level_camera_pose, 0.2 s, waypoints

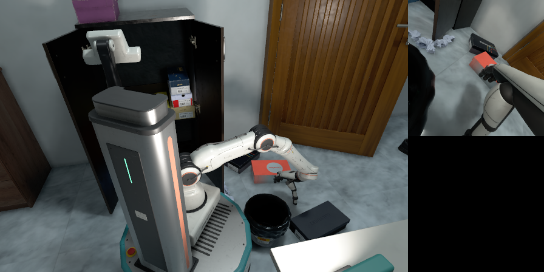R 450 1170 1076, 0 100 -5, -30 5 95, 136, tips 22 -35 163, 30 167 165, 5 168 166, -17 169 160, -40 165 133. Base. Camera 1315, -3 56 83, 100 5 0
R612792519500600495470505595136t500500500i500500500m500500500r500500500l500500500 B500500500

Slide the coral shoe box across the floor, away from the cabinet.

R609792532500600496474504596136t500499499
